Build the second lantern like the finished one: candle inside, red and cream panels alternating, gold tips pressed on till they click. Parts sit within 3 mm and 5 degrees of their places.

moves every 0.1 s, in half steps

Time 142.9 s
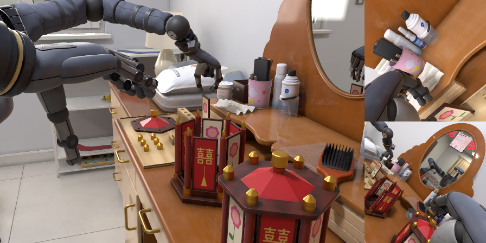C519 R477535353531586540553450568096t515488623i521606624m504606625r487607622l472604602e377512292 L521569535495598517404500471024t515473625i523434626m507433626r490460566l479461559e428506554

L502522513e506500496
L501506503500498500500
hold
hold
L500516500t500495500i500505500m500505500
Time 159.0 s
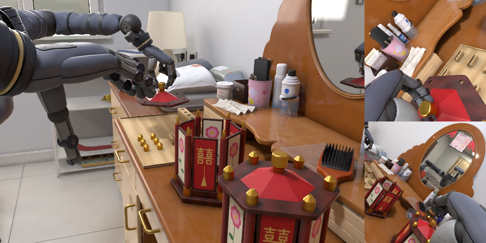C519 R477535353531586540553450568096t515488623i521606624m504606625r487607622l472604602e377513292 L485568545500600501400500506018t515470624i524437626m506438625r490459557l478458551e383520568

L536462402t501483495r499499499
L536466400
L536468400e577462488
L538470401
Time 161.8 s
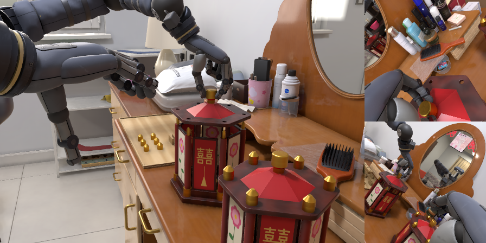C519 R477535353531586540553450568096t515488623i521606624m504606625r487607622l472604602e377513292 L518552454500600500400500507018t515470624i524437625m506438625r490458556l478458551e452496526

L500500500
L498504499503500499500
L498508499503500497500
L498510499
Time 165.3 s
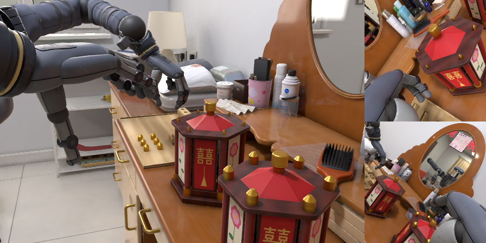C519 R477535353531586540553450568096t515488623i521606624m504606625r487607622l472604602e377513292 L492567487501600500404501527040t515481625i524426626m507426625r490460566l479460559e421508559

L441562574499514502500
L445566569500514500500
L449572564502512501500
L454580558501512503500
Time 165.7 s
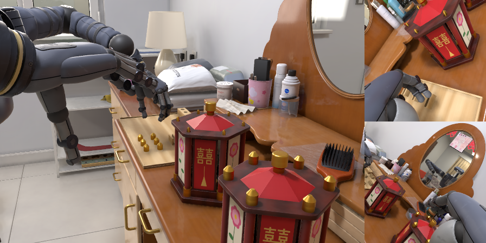C519 R477535353531586540553450568096t515488623i521606624m504606625r487607622l472604602e377513292 L478584503501600501407500537040t515481625i524426626m507426625r490460566l479460559e401517566

L461588548499514502500
L472590537499512502500
L484574522500508500500
L492552510500506500500
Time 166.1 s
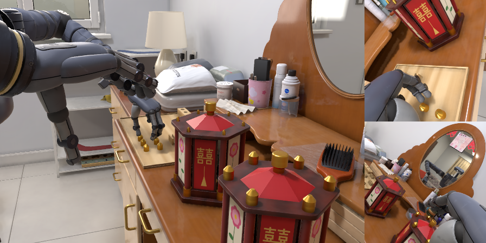C519 R477535353531586540553450568096t515488623i521606624m504606625r487607622l472604602e377513292 L473601510500600500410500544040t515481625i524426626m507426625r490460566l479460559e394521568

L497526501
L500508500
hold
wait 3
L501498498
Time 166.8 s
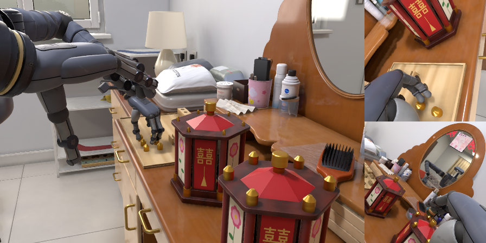C519 R477535353531586540553450568096t515488623i521606624m504606625r487607622l472604602e377513292 L473603510500600500411500545040t515481625i524426626m507426625r490460566l479460559e395522567

hold
hold
hold
L503516499t500494500i500506500m500505500
L503530499e522500497
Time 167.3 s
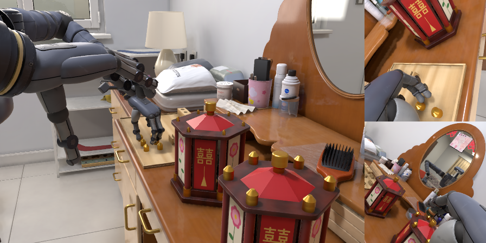C519 R477535353531586540553450568096t515488623i521606624m504606625r487607622l472604602e377513292 L473604510500600500411500545038t515480625i524427626m507427625r490460566l479460559e396522567

L500534500t500494500i500507500m500505500
L500528500t500495500i500507500m500505500
L498518499t500495500i500507500m500505500
Lt500495500i500507500m500506500
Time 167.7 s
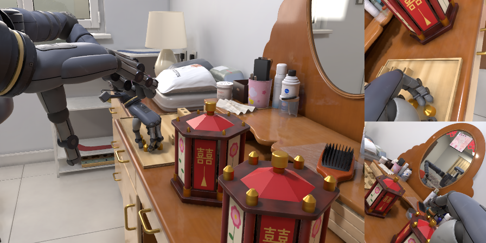C519 R477535353531586540553450568096t515488623i521606624m504606625r487607622l472604602e377513292 L473610510500600500411500545022t515473625i524437626m507434626r490460566l479460559e399522567

Lt500495500i500507500m500506500
Lt500495500i500507500m500506500
Lt500495500i500507500m500506500
Lt500500499i499502499m500506500
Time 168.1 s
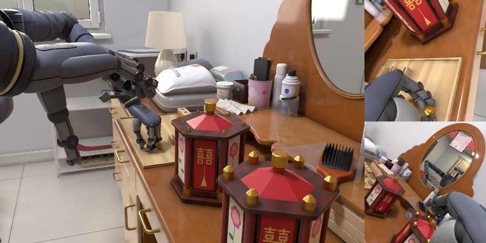C519 R477535353531586540553450568096t515488623i521606624m504606625r487607622l472604602e377513292 L473610510500600500411500545012t514469625i525443627m507441626r490460566l479460559e399522567

Lt501495498i499504498m500502499
L500496500t501488497i498506498m499503498r500500498l500500499
L502474501t502483496i499508498m499504497r500500497l500500497
L505448498t501487497i499507498m500504498
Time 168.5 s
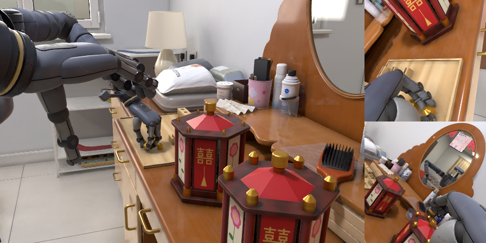C519 R477535353531586540553450568096t515488623i521606624m504606625r487607622l472604602e377513292 L473609510500600500411500545010t514468624i524444626m506442626r490460565l479460558e398522567

L515426488i498508497m500505497r500500497l501500498
L529414479m500506497r500500497l501499498
L543412469500500500500l501499498
L554418462t502488496r500500497l500500498e553470488
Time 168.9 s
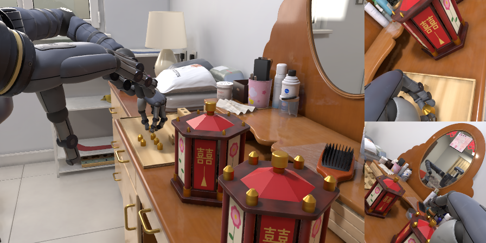C519 R477535353531586540553450568096t515488623i521606624m504606625r487607622l472604602e377513292 L479590506500600500411500545009t514467625i524445626m506441625r490460561l479460555e399518567

L563426457l500500498
L568432453r500499497l500500498
L572440449t502487496l500499498
L574444448r500499498
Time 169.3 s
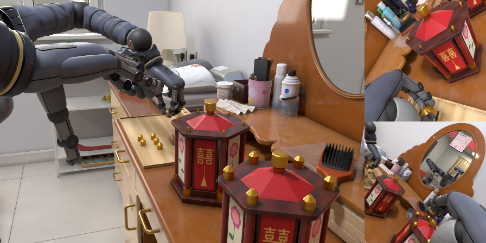C519 R477535353531586540553450568096t515488623i521606624m504606625r487607622l472604602e377512292 L493575496500600500411500545009t514467624i524445626m506441625r490459558l479459552e415511562

L575448446i498508497r500499498l500499499
L577448447m500506497l500499499e578464450
L577448447t502486496r499499499
L577450445r499498499
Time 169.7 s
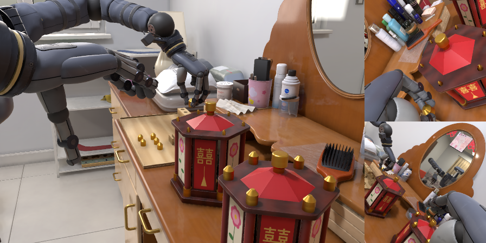C519 R477535353531586540553450568096t515488623i521606624m504606625r487607622l472604602e377513292 L510564484500600500411500545009t514467624i524445626m507442625r490458556l478458551e432504551

L577454445
L579462446t502485495i498508497m499507497
L576482449
L566508454e552502438
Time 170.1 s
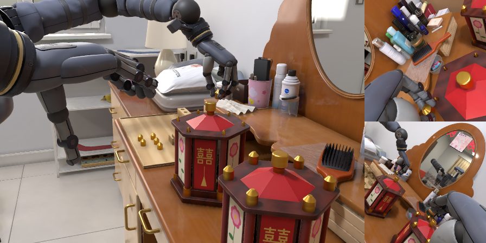C519 R477535353531586540553450568096t515488623i521606624m504606625r487607622l472604602e377513292 L525557474500600500411500545009t514467624i524445626m506442625r490457556l478458551e446502537

L540528472
L517532489
L502522501
hold
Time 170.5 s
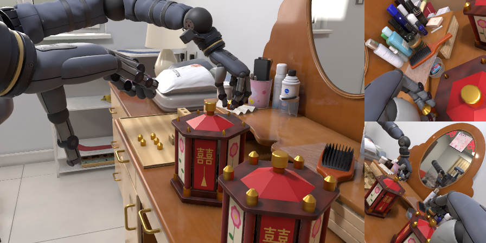C519 R477535353531586540553450568096t515488623i521606624m504606625r487607622l472604602e377513292 L532562468500600500411500545008t515467624i524445626m506442625r490457556l478458551e451504532

hold
hold
hold
L497500501498500499500
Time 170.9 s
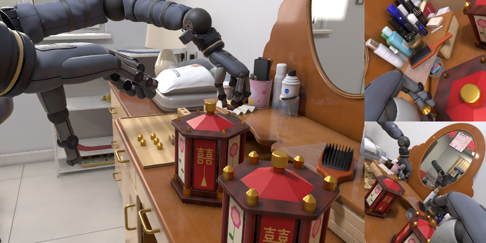C519 R477535353531586540553450568096t515488623i521606624m504606625r487607622l472604602e377513292 L532562468500600500411500545008t515467624i524445626m506442625r490457556l478458551e450504532

L495500502494500500500
L497502503
L499504502
L500508500
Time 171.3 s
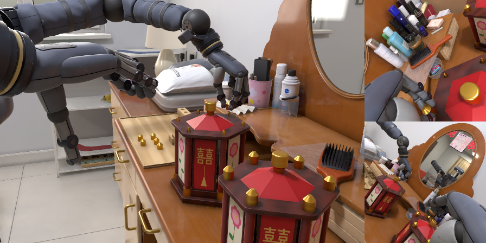C519 R477535353531586540553450568096t515488623i521606624m504606625r487607622l472604602e377513292 L531562469500600497411501545008t515467624i524445626m506442625r490457556l478458551e450505534

L501512498
L500512500
L500512500
L500512500
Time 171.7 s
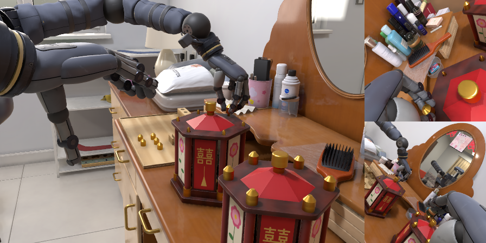C519 R477535353531586540553450568096t515488623i521606624m504606625r487607622l472604602e377513292 L531565469500600497411501545008t515467624i525445626m506442625r490457556l478458551e450506534

L498510499
hold
hold
hold
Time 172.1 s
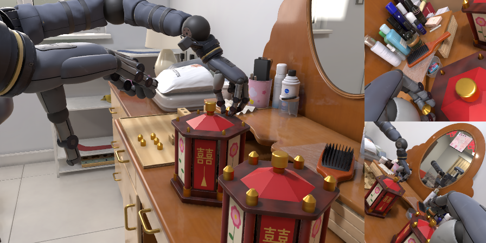C519 R477535353531586540553450568096t515488623i521606624m504606625r487607622l472604602e377513292 L531566468500600497411501545008t515467624i524445626m506442625r490457556l478458551e450507534

hold
Lt501486496i497509497
L499502502
hold
hold
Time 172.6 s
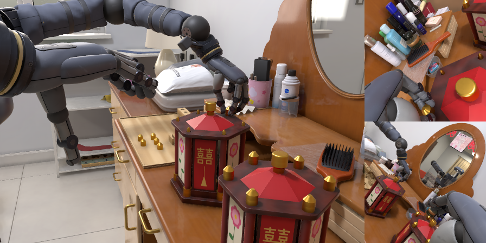C519 R477535353531586540553450568096t515488623i521606624m504606625r487607622l472604602e377513292 L531566469500600497411501545009t514467624i524445626m506442625r490457556l478458551e450507534

L500500500t501487496i499508497m500506498
Lt501494499i499504499m500503499
L500498500t500501500i500499500m500499500
L500494500t500502500i499498500m500498500
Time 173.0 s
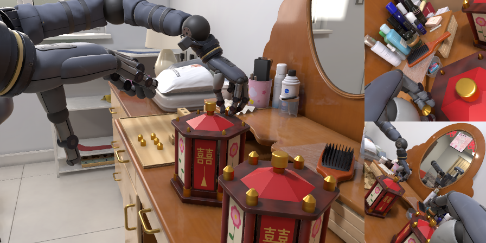C519 R477535353531586540553450568096t515488623i521606624m504606625r487607622l472604602e377513292 L531566469500600497411501545011t514469625i524444626m506441625r490457556l478458551e450507534

L500474500t500503500i499497500m500497500
L496454505t500503500i499496500m500496500
L474454525t501508500i500486499m500491500r500501502l500501501e473474526
L449472545m500491500r500502506l501502505e455478547
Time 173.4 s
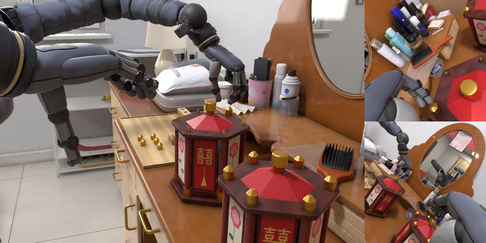C519 R477535353531586540553450568096t515488623i521606624m504606625r487607622l472604602e377513292 L528558472500600497411501545026t514475625i523435626m506433625r490458557l478459552e447503536

L436506560r500501504l500501503
L431536566502500501500r501503504l501502505
L431556566t501500500r500502504l500501504
L433560563
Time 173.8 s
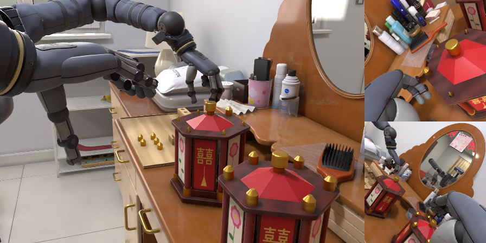C519 R477535353531586540553450568096t515488623i521606624m504606625r487607622l472604602e377513292 L513566486500600498411501545033t515477625i523429625m506429625r490461563l478461558e434505550

L433560563r500500502l500500502
L433558563r500500502
L433560563502500501500l501500501e431524539
L433560561r500499501
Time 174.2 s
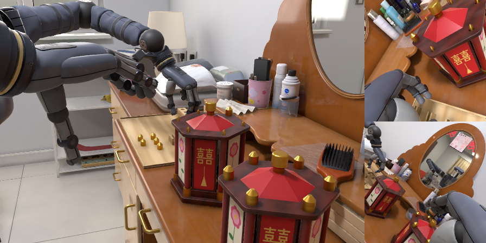C519 R477535353531586540553450568096t515488623i521606624m504606625r487607622l472604602e377513292 L500577498500600499411501545033t515477625i523429625m506429625r490461565l478461559e419512560

L436562560r500499501
L438568558502500501500
L445576550
L458578540
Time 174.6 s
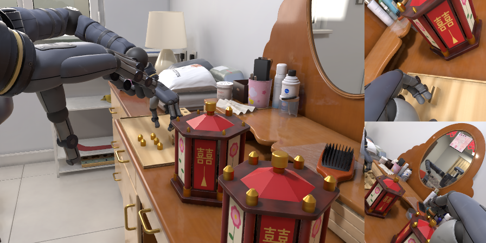C519 R477535353531586540553450568096t515488623i521606624m504606625r487607622l472604602e377513292 L486594511500600500411500545033t515477625i523429625m506429625r490460566l479461559e404518566

L474566525
L487548512
L497526503
L500508500
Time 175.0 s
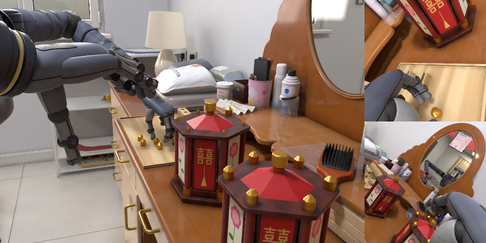C519 R477535353531586540553450568096t515488623i521606624m504606625r487607622l472604602e377513292 L484603513500600500411500545033t515477625i523429625m506429625r490460566l479461559e402521566

hold
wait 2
L500514500t500495500i500504500m500504500
L500530500t500494500i500505500m500505500
L500534500i500505500m500505500e518500496
